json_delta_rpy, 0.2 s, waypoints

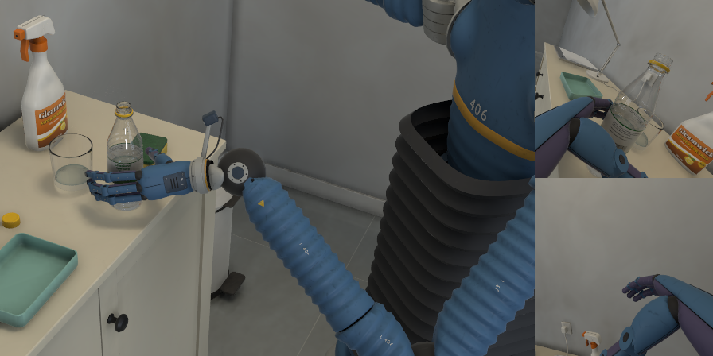R 592 -375 495, 79 36 -49, 57 -73 38, 116, tips 15 -27 139, 23 111 142, 6 111 142, -11 111 137. L 794 -132 68, 44 -85 -29, -89 -45 -2, 116, tips 15 27 139, 23 -111 142, 6 -111 142, -11 -112 137. Camera 1052 1089 953, -34 -74 -59, -93 36 8

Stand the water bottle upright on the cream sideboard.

{"right": {"position": {"x": 0.1, "y": 0.1, "z": 0.1}, "rotation": {"roll": -0.1, "pitch": 0.0, "yaw": 0.0}}, "left": {"position": {"x": -3.3, "y": 8.7, "z": 6.3}, "thumb": {"thumb_x": 0.1, "thumb_y": 0.5, "thumb_z": 0.1}, "index": {"index_x": 0.1, "index_y": -0.6, "index_z": 0.1}, "middle": {"middle_x": 0.1, "middle_y": -0.3, "middle_z": 0.0}, "ring": {"ring_x": 0.1, "ring_y": 0.2, "ring_z": -0.2}}}
